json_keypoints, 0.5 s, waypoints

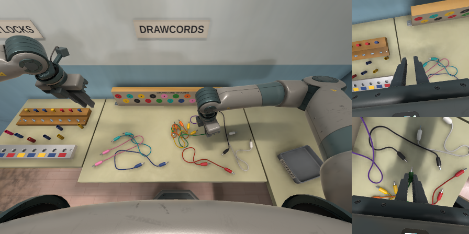R 441 -154 63, 6 -20 -98, -97 -26 0, 12. L 501 366 206, 20 0 -98, 0 -100 0, 20. Base. Head 0 56. Camera 126 1 668, 56 0 -83, 0 -100 0
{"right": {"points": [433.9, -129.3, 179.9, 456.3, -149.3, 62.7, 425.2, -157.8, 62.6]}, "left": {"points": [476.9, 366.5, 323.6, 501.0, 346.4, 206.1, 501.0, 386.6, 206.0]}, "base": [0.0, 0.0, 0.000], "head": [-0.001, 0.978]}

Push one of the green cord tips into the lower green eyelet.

{"right": {"points": [457.7, -28.2, 360.3, 478.9, -45.0, 243.0, 461.8, -55.4, 243.1]}, "left": {"points": [477.1, 366.9, 323.3, 501.2, 346.9, 205.8, 501.2, 387.1, 205.8]}, "base": [-0.1, 0.1, 0.000]}
